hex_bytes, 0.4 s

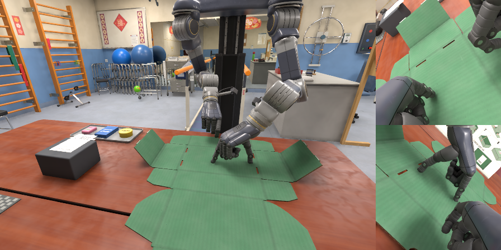R 104 316 653, -1 99 -12, -2 -12 -99, 30, tips 16 16 107, 16 78 108, 6 44 74, -10 40 66, -21 39 59. L 134 325 490, 1 100 -2, 100 -1 -5, 71, tips 15 11 122, 15 -106 124, 6 -44 74, -10 -40 66, -22 -39 60. Base. Camera 1052, -1 38 93, 100 2 0

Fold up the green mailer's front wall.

81E77C907809802808B158008008008008008008008008008008008008008008008008008008008008006A0800800800800800800800800800800800800800800800800800800
